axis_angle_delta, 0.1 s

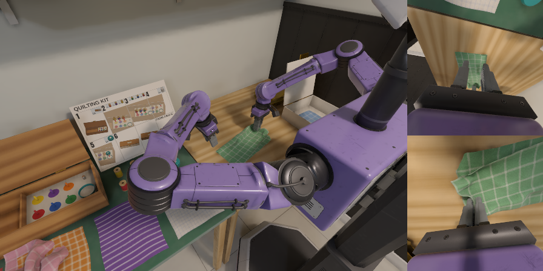R 482 -117 38, -1 6 -100, -18 98 6, 7. L 422 211 159, 2 -31 -95, 100 5 0, 30. Base. Camera -65 541 717, 64 -38 -67, -53 -85 -2

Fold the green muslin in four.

right position: -0.8 -0.7 -1.6; rotation: 1.00 0.09 0.02 0.7; gripper: 0.6
left position: 0.0 0.0 0.0
base: 0.0 0.0 0.0
